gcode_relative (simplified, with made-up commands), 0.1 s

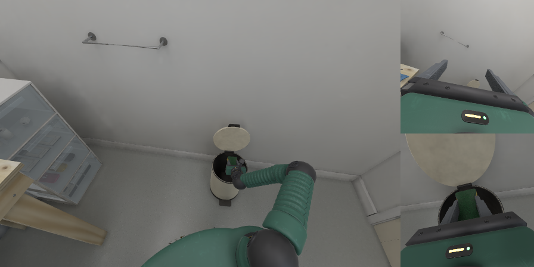R 520 -463 427, 69 -38 -61, -48 -87 -1, 45. L 346 362 1114, 73 -68 -7, -65 -72 25, 110. Base. Head -25 50. Camera 102 -33 1395, 58 -27 -77, -42 -91 0

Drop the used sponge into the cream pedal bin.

T1 G91 G1 X3.6 Y-1.8 Z-12.3 A0.0 B0.0 C0.0 S42.6
